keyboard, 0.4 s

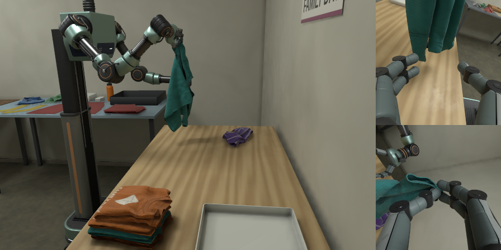R -45 -1 1542, 29 26 92, 26 -95 19, 0, tips 0 -5 142, 12 6 145, -12 7 145. L -53 345 1712, -15 38 -91, -98 -20 8, 62, tips 0 40 145, 12 -39 146, -12 -39 146. Base. Camera 565, -1 28 96, 100 3 0

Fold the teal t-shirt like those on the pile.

R> k2 q2 l6 L> a9 r12 k7 e3 l8 x2 thumb 0 -1 0
